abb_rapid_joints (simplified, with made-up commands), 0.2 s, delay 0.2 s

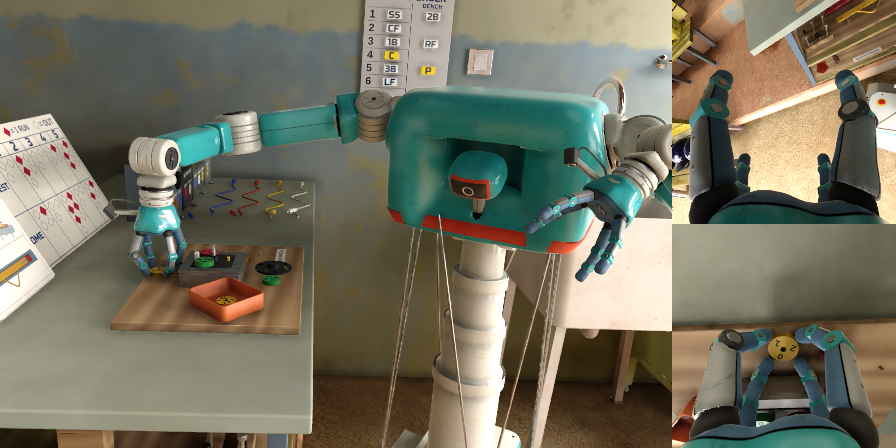R joints 56 66 -49 71 81 -88 -151, 525 -482 30, -1 0 -100, -97 26 0, 39, tips 0 -26 123, 26 0 123, 0 26 124, -26 0 123. L joints 27 47 0 144 -112 92 -65, 391 213 184, 53 -50 -68, -62 -78 9, 126, tips 0 73 123, 73 0 123, 0 -73 123, -73 0 123. Torso joints 382. Base. Camera 1251 310 431, -84 -47 -28, -50 86 5
T_ROB_R: MoveAbsJ [55.7,66.0,-49.3,70.9,80.9,-88.4,-151.1], v10, fine, tool0;
T_ROB_R: g_MoveTo 39.2;
T_ROB_R: Set_thumb [0.0,-26.4,123.4];
T_ROB_R: Set_index [25.8,0.0,123.5];
T_ROB_R: Set_middle [0.0,26.2,123.6];
T_ROB_R: Set_ring [-25.9,0.0,123.5];
T_ROB_L: MoveAbsJ [27.1,47.1,0.1,143.8,-112.2,92.3,-65.1], v10, fine, tool0;
T_ROB_L: g_MoveTo 126.1;
T_ROB_L: Set_thumb [0.0,72.7,123.1];
T_ROB_L: Set_index [72.8,0.0,123.1];
T_ROB_L: Set_middle [0.0,-72.8,123.1];
T_ROB_L: Set_ring [-72.8,0.0,123.1];
Set_torso [382.3];
Set_base [0.0,0.0,0.0];

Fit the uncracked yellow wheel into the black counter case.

T_ROB_R: MoveAbsJ [55.6,65.8,-49.3,70.9,80.8,-88.2,-151.1], v10, fine, tool0;
T_ROB_R: g_MoveTo 32.1;
T_ROB_R: Set_thumb [0.0,-21.4,123.4];
T_ROB_R: Set_index [20.8,0.0,123.5];
T_ROB_R: Set_middle [0.0,21.2,123.5];
T_ROB_R: Set_ring [-20.8,0.0,123.4];
